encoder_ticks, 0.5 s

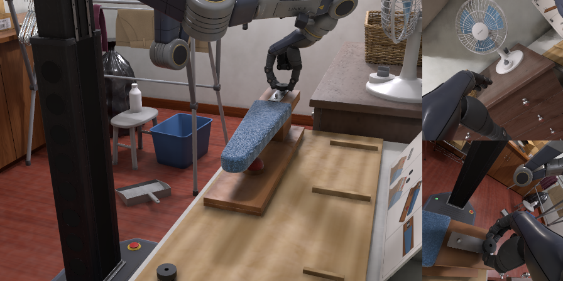R joints -7 70 -63 39 89 -108 -116, 462 38 147, 0 0 -100, -95 30 0, 25, tips 15 26 124, 24 66 126, 7 67 125, -10 40 66, -22 39 60. L joints 34 3 35 137 52 -103 -40, 323 358 242, 34 0 -94, -94 0 -34, 96, tips 15 12 123, 21 -106 124, 4 -106 125, -13 -107 122, -28 -104 102. Torso joints 640. Base. Camera 705 -1077 477, -33 86 -39, 93 36 -1
1967,2839,1328,2490,3065,822,729,25,15,26,124,24,66,126,7,67,125,-10,40,66,-22,39,60,2439,2079,2443,3604,2640,873,1594,96,15,12,123,21,-106,124,4,-106,125,-13,-107,122,-28,-104,102,640,0,0,2048

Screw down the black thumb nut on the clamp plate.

2049,2782,1365,2616,3051,904,937,7,16,38,121,23,59,124,6,61,124,-10,40,63,-21,39,57,2438,2079,2443,3605,2640,873,1595,96,15,12,123,21,-106,124,4,-106,125,-13,-107,122,-28,-104,102,640,0,0,2048
